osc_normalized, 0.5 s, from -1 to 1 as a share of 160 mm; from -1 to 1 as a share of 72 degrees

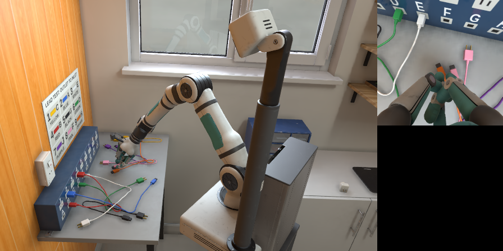R 687 45 56, 36 46 -81, 5 -88 -47, 19, tips 0 24 108, -22 9 81, 12 17 146, 4 -8 129, -20 -7 147. Base. Camera -285 824 944, 51 -71 -48, -80 -60 5

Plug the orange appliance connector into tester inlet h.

[0.038, 0.054, -0.119, 0.004, -0.001, 0.299, 0.67, 0.000, 0.000, 0.000, 0.000, 0.000, 0.000, 0.000, 0.000, 0.000, 0.000, 0.000, 0.000, 0.000, 0.000, 0.000, 0.000, 0.000, 0.000]
